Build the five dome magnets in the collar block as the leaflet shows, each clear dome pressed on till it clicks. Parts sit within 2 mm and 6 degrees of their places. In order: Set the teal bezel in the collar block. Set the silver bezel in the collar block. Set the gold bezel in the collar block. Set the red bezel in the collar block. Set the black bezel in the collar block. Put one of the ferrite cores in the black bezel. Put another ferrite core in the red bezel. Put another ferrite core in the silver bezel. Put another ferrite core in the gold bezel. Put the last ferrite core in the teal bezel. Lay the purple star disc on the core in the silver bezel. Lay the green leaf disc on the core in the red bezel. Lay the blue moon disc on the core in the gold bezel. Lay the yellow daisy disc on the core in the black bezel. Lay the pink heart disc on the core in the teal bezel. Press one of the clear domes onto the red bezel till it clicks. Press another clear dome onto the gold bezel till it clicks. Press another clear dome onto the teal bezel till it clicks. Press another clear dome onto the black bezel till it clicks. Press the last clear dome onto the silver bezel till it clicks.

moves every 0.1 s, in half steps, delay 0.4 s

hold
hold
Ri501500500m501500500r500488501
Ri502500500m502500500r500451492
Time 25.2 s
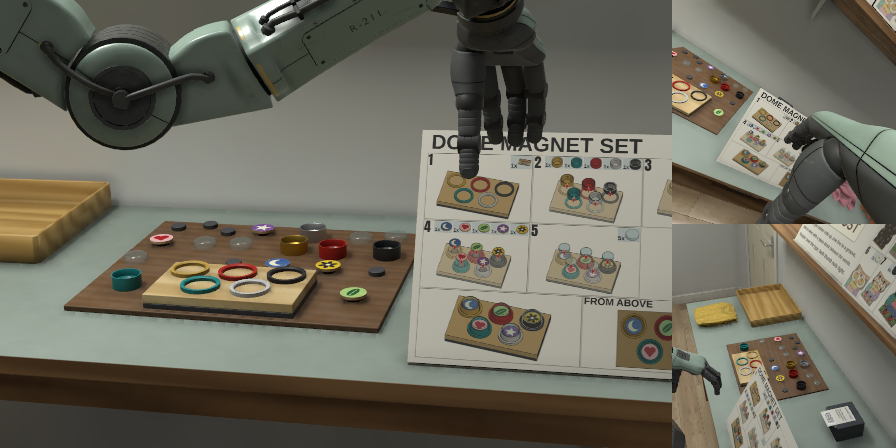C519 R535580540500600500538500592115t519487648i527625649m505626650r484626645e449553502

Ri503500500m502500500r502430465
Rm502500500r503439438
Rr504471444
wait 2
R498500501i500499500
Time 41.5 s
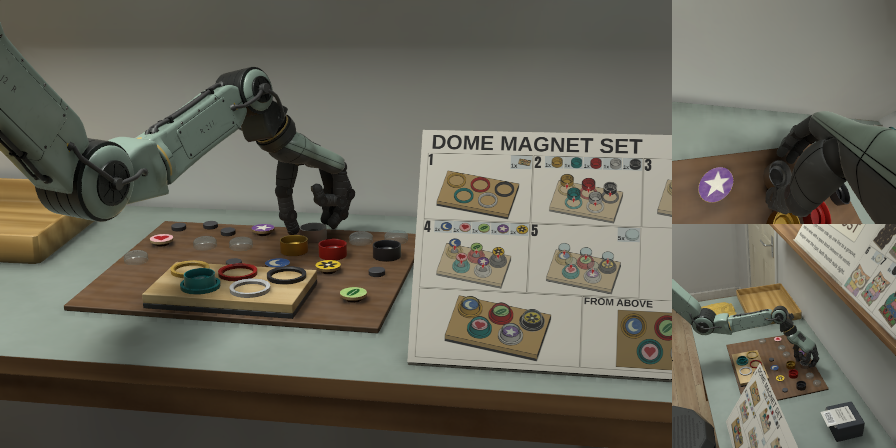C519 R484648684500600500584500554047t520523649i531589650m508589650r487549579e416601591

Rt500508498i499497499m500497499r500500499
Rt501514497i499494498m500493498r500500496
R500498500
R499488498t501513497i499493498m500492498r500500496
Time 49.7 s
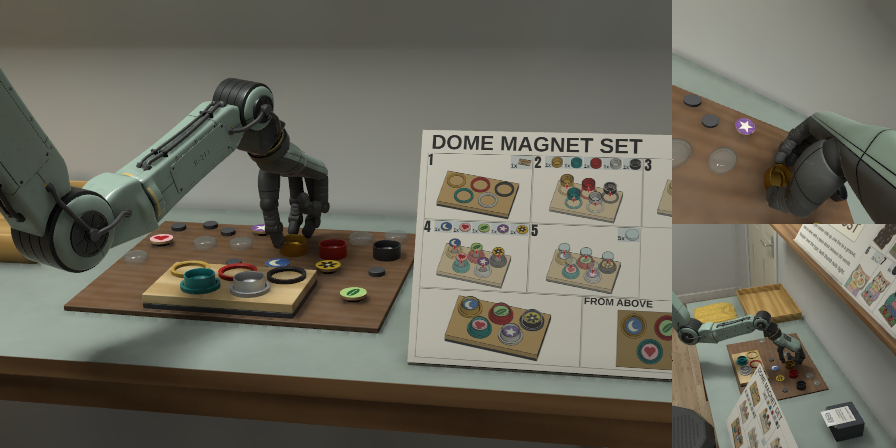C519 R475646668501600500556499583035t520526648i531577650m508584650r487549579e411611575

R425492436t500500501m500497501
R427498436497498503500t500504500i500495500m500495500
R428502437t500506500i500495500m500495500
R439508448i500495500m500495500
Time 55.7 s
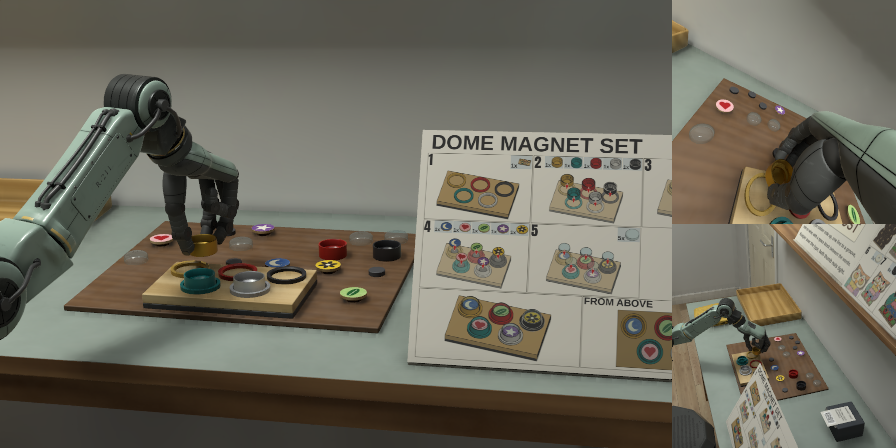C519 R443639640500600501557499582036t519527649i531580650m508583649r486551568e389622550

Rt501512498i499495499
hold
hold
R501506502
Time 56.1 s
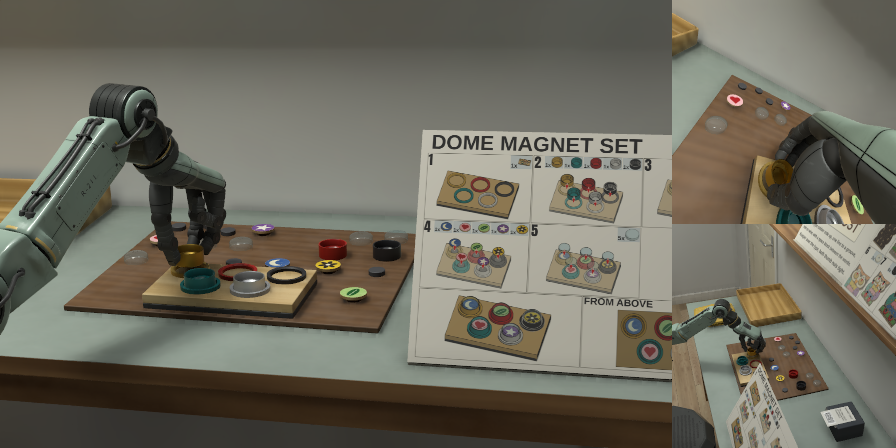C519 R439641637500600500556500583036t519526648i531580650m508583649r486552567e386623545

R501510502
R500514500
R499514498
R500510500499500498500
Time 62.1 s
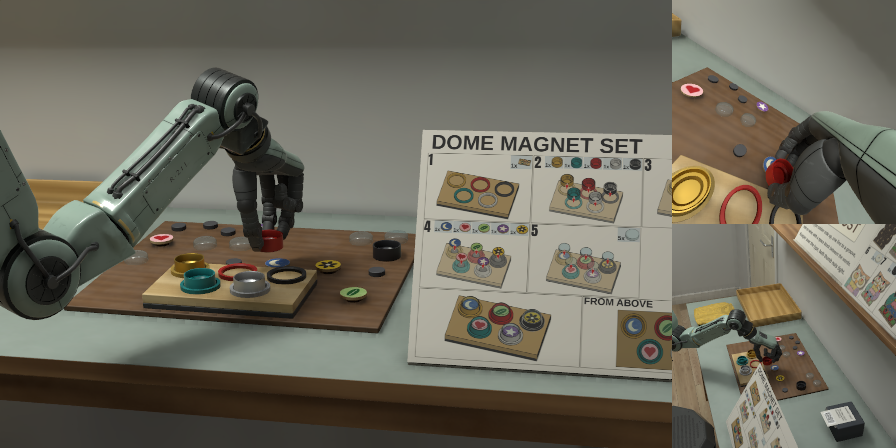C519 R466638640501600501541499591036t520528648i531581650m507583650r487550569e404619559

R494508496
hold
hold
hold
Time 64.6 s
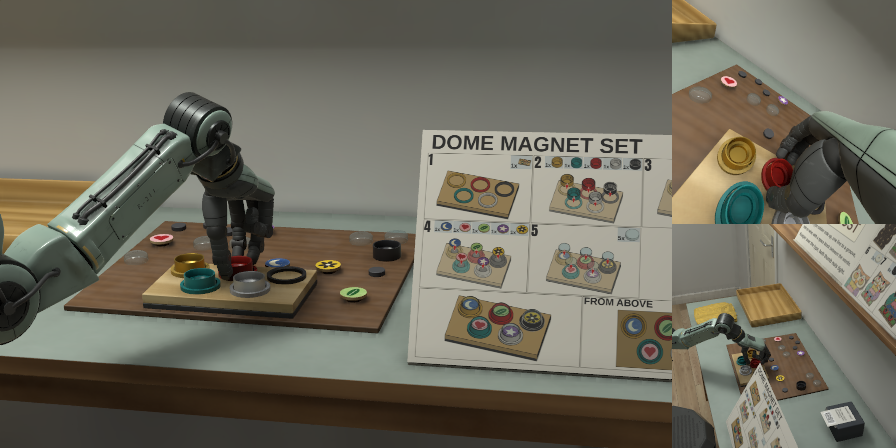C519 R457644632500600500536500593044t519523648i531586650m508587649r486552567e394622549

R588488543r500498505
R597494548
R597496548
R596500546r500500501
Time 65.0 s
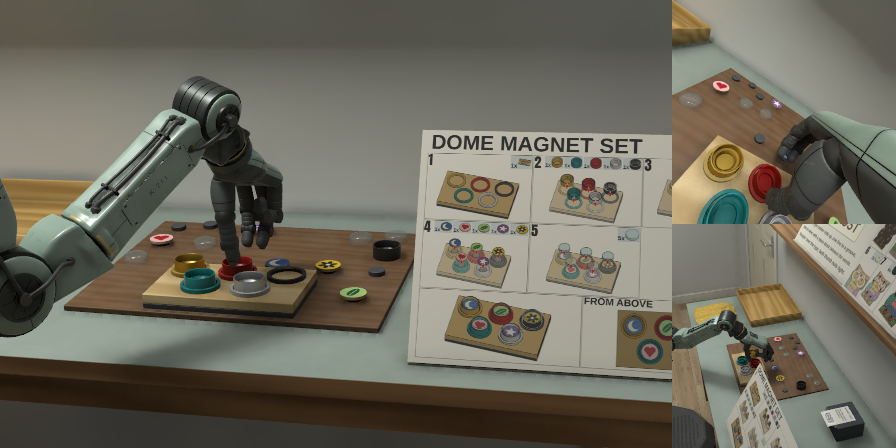C519 R460639633500600500536500593052t519521648i531591650m508592649r487551573e399620553

R594504547
R591510546
R587514541
R576518535
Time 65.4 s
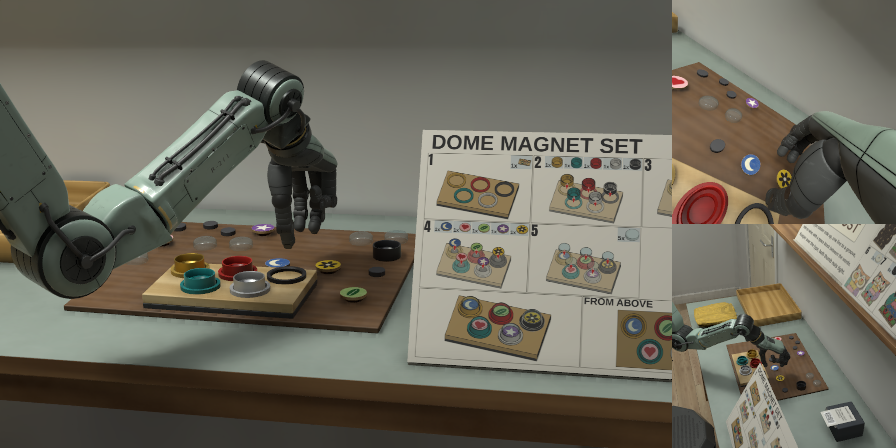C519 R480637643499600499535501594052t519521648i531591650m508592649r487549579e416613565

R563524532
R542524521503500497500
R519522509
R505514502
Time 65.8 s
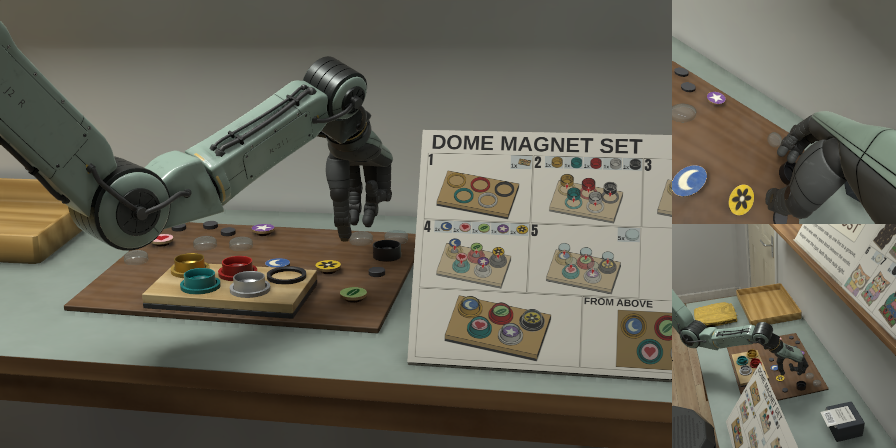C519 R503639654499600499535501594052t519521648i531591650m508592649r487549580e431602575

R500504500501500497500
hold
R500502500
hold
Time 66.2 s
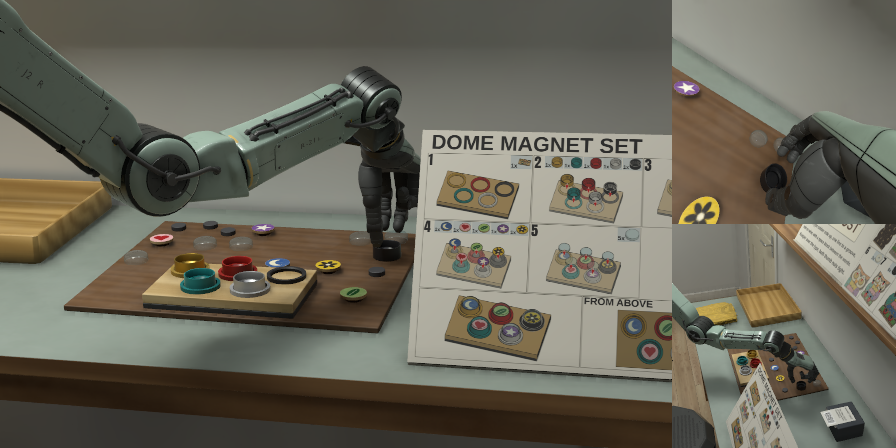C519 R513644659499600500535501594052t519521648i531591650m508592649r487549580e438595579

R500508500
R500516500t500501500i500499500
R500520500t500504500i500496500m501496500
R500520500t500505500i500495500
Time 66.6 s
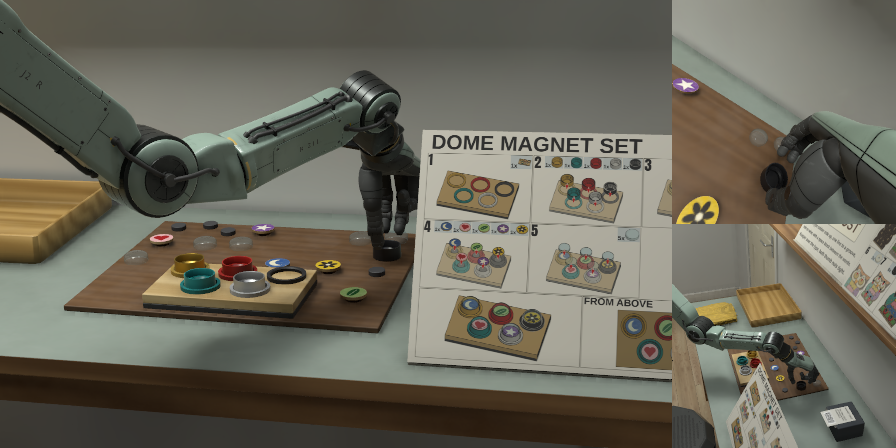C519 R513645659500600500535500594052t519521648i531591650m508592649r487549580e438595579

R500514500i500495500m500496500
R500506500t500504500i500495500m500496500
Ri500495500m500496500
Rt500504500i500495500m500496500
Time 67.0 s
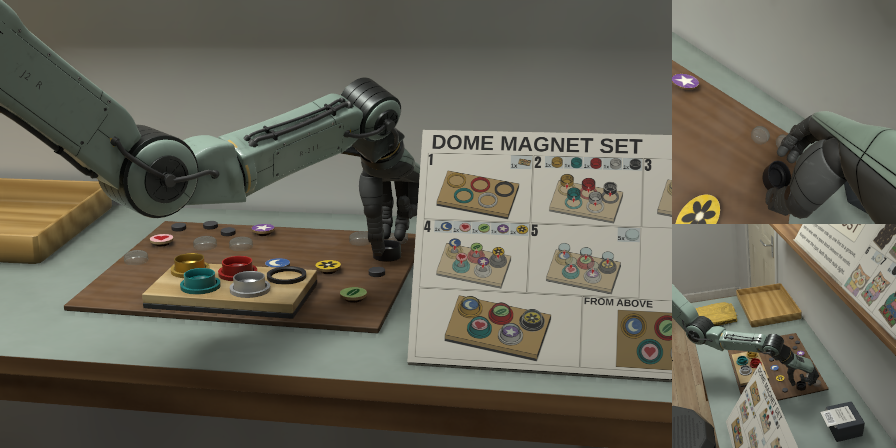C519 R513648659500600500535500594050t519522648i531590650m508591649r487549580e438595579

Rt500499500i500501500m500496500
Rt500501500i500499500m499500500
Rt501508499i499496499m500498499r500500499
R499490498t501515497i499492498m500496498r500500496
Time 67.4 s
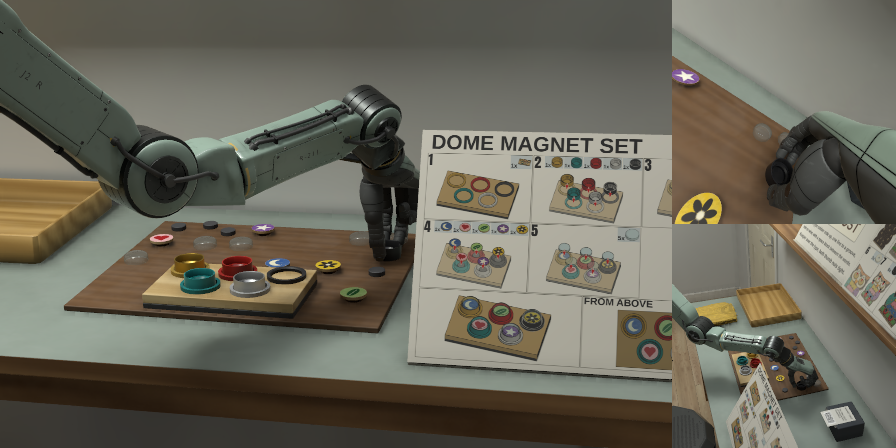C519 R513650660500600500535500594040t520526649i531584650m508586649r487549580e438595579

R497476497t501511498i499494499m500496499
R480466483t501512498i499494499m500495499r500500496
R460460467i499493499r500500497
R445464452t501513497i499492498m500494498r500500497
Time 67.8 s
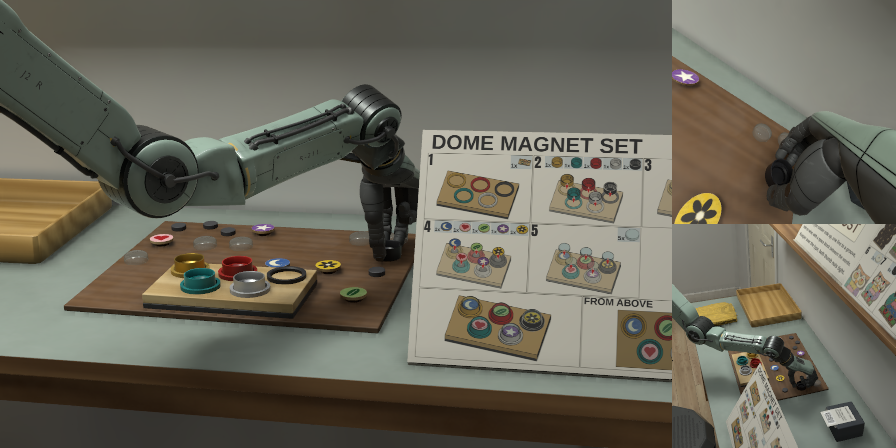C519 R513650660500600500535500594039t519526649i531583650m508584650r487549579e438595579

R434472443t501515497m500493498r500501497
R428482439t501517496i499491497m500492497r500501497
R426490438i499491498r500501497
R423496437m500493498r500501497
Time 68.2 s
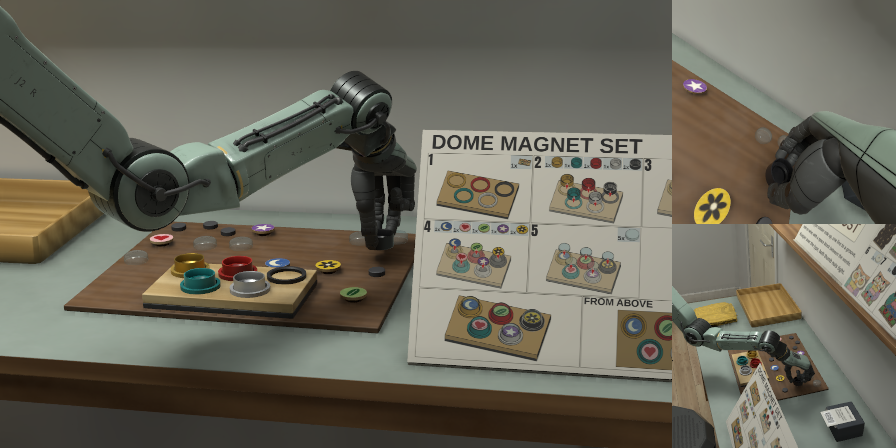C519 R509643656501600500535499594036t520528649i531582650m508584650r487549575e434600575

R423502437r500501497
R433506444
R445510454
R463514468
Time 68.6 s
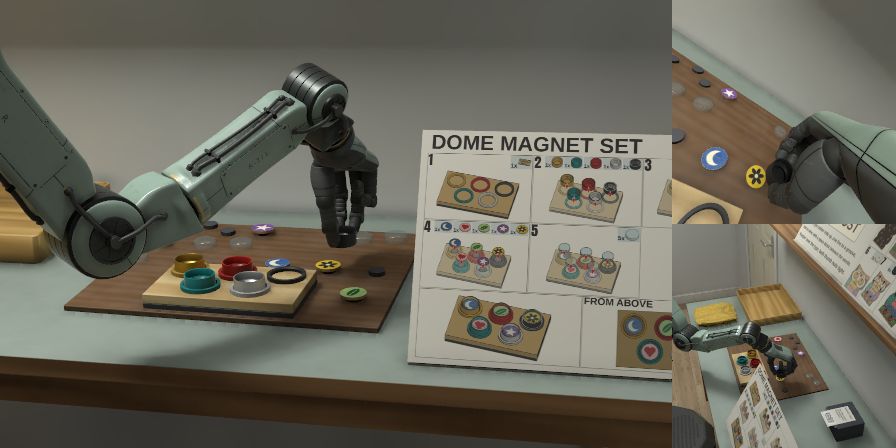C519 R493638643501600501535499594036t519528648i531582650m508584649r487550571e421611565

R477514482
R490510491
hold
hold
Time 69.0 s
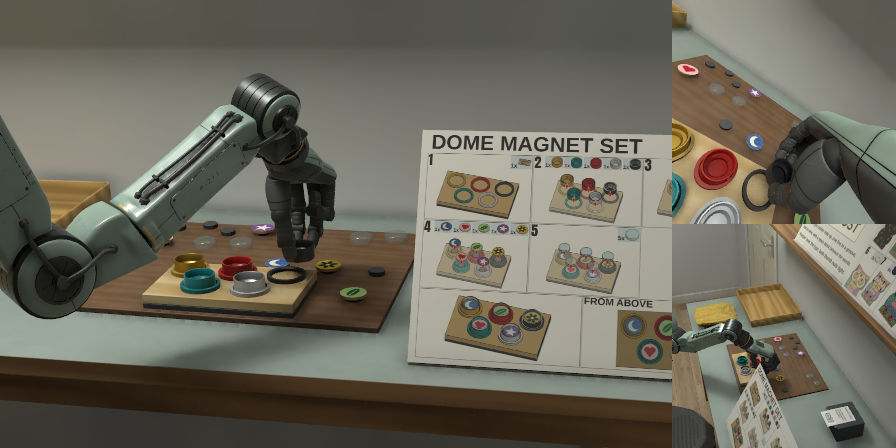C519 R479639630501600501535499594036t519528648i531582650m508584649r487551568e408618556

hold
R499506498
R497512499
R497514499
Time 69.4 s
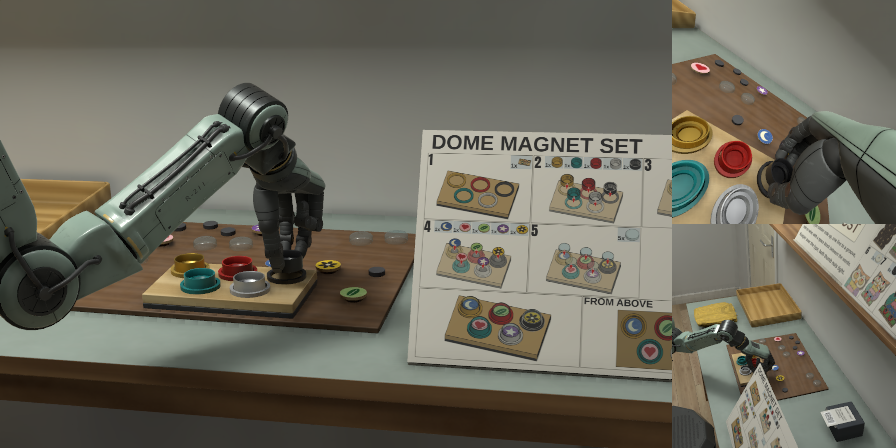C519 R476641628501600500535500594036t519528648i531582650m508584649r487551568e405619553

R499514498
R500510500
R498506501
R502504499
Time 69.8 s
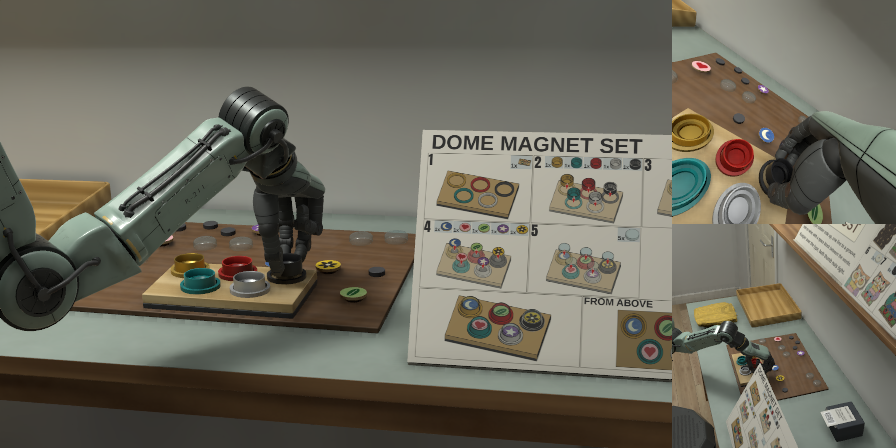C519 R475643627500600500535500594036t519528648i531582650m508584649r487551568e405619553

R504504500t501512497i499494498m500494498r500501500
Rt500504499i500498499m500498499
R500502500t501500500i500501500m500501500r500499500
Rt500500501r500499500
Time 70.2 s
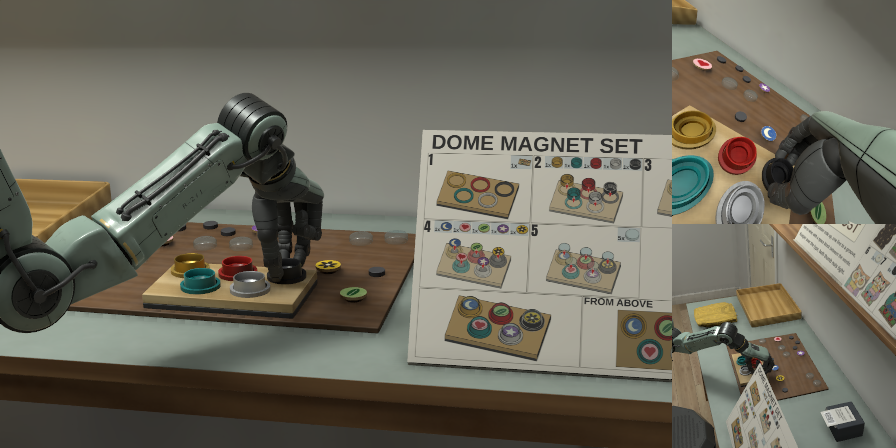C519 R475644627500600500535500594036t519528648i531582650m508584649r487551568e404620552

R500502500t500499500i500501500m500501500
Ri500501500m500502500
Rt500498499i500504500m500504500
Rt500498499m500505501
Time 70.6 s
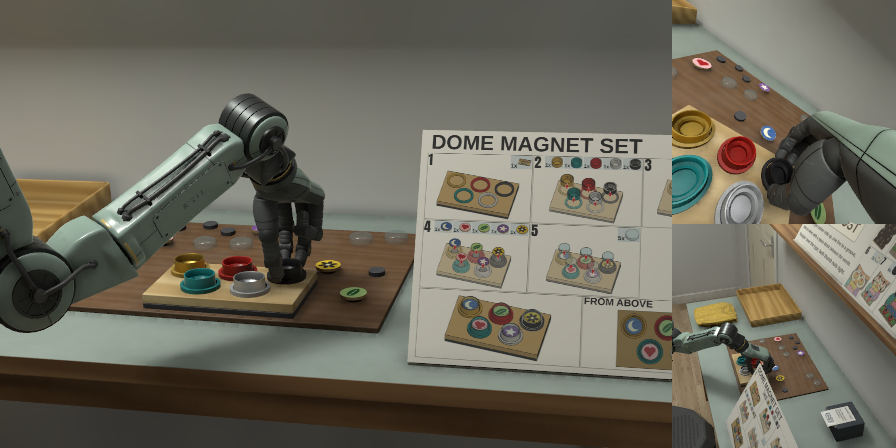C519 R475644627500600500535500594038t520526648i531582650m508584649r487551568e404620552

Rt500498500m500506501
R500498500t500499500
R500486500m500505501
R503470501t500501500i500502500m500499500r500499505
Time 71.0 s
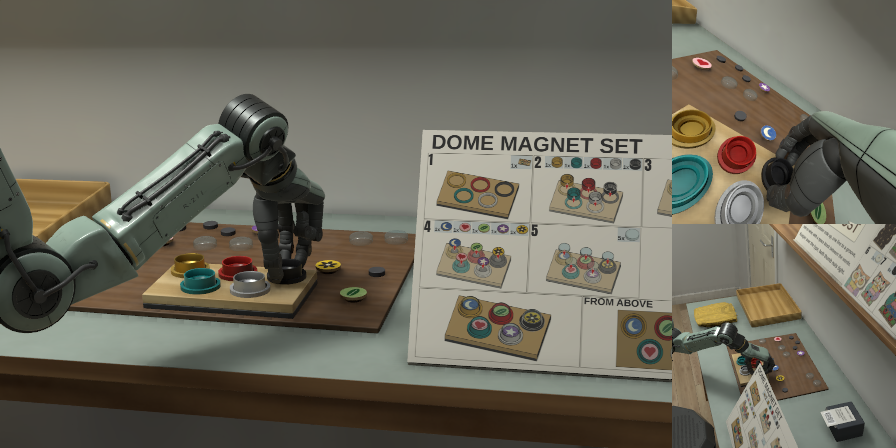C519 R475645627500600500535500594042t520524648i531585650m508586648r487550568e404620552

R513454505r500499506
R522450510r500500508
R524472509i499500500r500499507
R518498507
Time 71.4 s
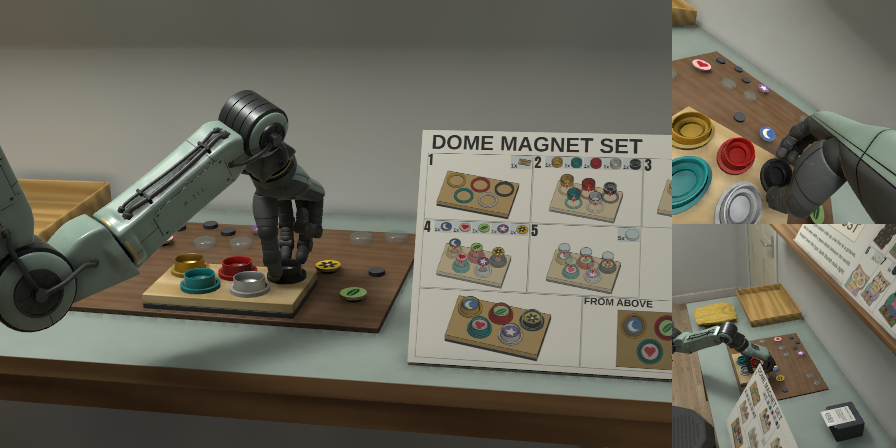C519 R475642627500600500535500594047t519523648i531587650m508591649r487550568e404620553

R509506505r500499503
hold
Rr500500501
hold
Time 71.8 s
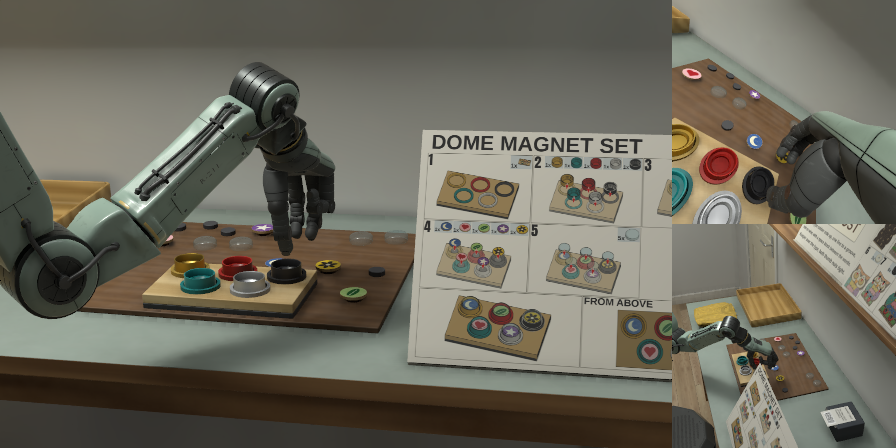C519 R480635629500600500535500594046t520524648i531589650m508589649r487549577e410617556

Ri500501500m500500501
Rt500496501i499506501m500495498
Rt500485502i497518502m498477485
Rt500476502i494524502m498468465
Rt500472499i493528498m500471448
Rt500477497i493519496m501485461
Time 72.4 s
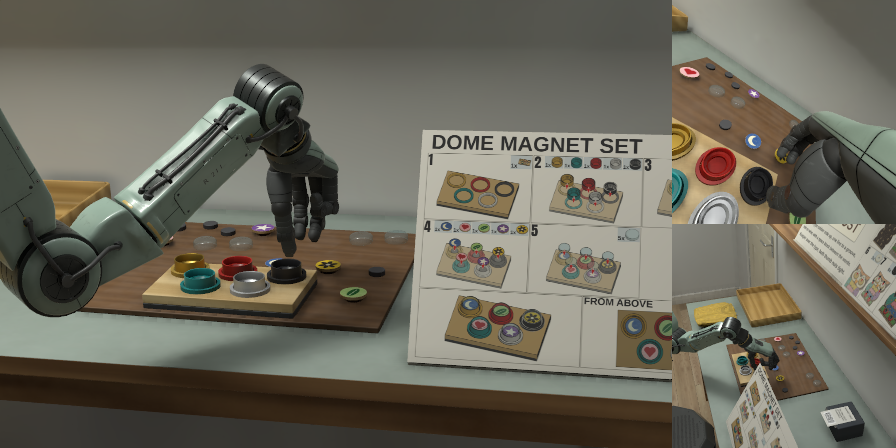C519 R480636629500600500535500594046t520524648i530589650m508589650r487548580e411617557

Ri497511497m501496481
Ri497504498m501499493
Rm500500494
Rt500506501i498499500
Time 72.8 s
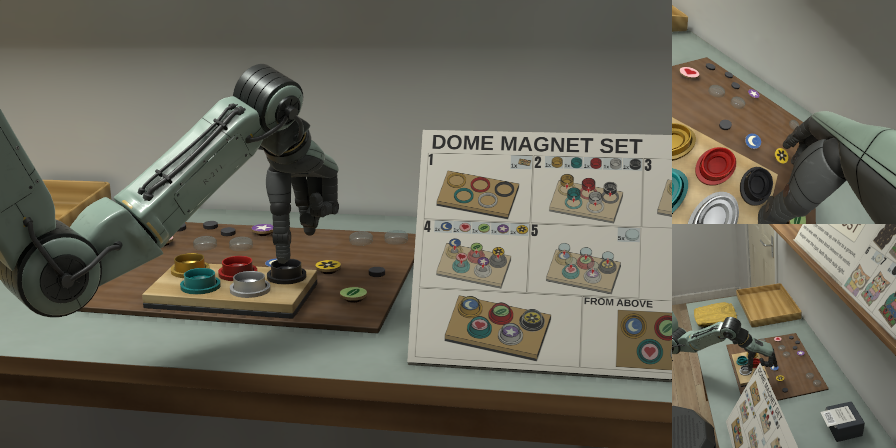C519 R480636629500600500535500594070t519497650i524618651m507554604r487548580e411617557

R502500499t500510501i499499500
R503500501t500512501i499496500
R506502504500502500500t500511500i500494500
R510504504500504500500t500511500i500493499
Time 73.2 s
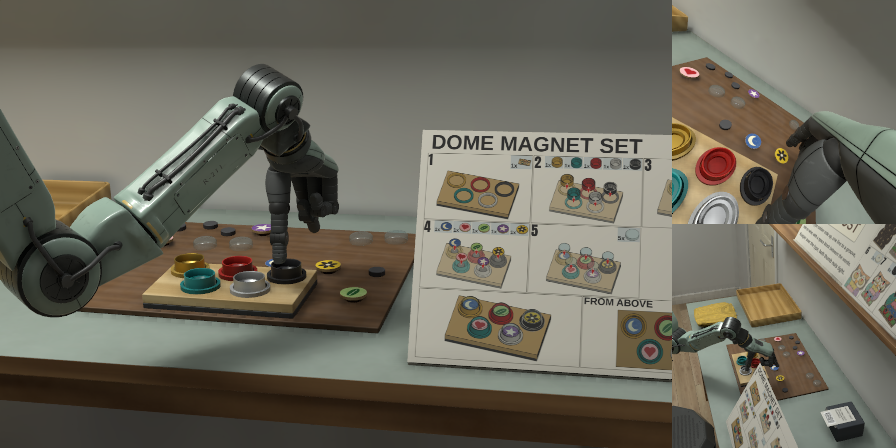C519 R480636629500600500535500594080t519487647i520621650m508552591r487548580e411617557

R513504505500506500500t500510500
R516504506500506500500t500510496
R521506508500506500500t501511489i500497499
R524506511500508500500t502511484i500494500
